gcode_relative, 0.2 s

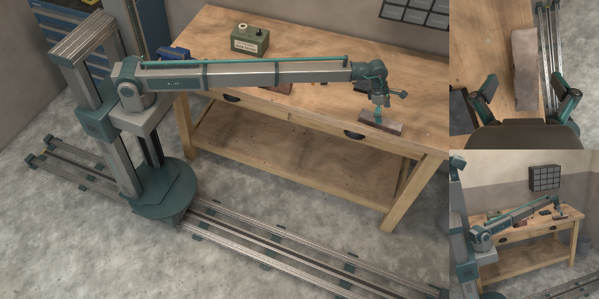R 1042 379 66, 38 -4 -93, -11 -99 0, 96. Base. Camera 953 -863 1291, -30 52 -80, 90 44 -5

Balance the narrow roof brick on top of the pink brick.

G91 G1 X1.3 Y-0.5 Z-16.1
